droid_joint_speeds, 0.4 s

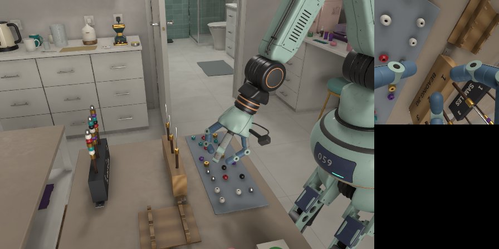R joints 7 14 130 -4 -2 15, 458 -66 113, 48 -8 -87, 83 -29 48, 43, tips 0 -36 139, 23 13 133, -22 13 133. Torso joints 254. Base. Camera 816 456 562, -41 -78 -48, -88 48 -3

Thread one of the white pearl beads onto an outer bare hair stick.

[-0.02, 0.12, -0.19, 0.13, 0.33, -0.77, 0.80, 0.000, 0.022, -0.005, -0.001, -0.003, -0.002, 0.003, 0.000, -0.002, 0.000, 0.000, 0.000, 0.000]
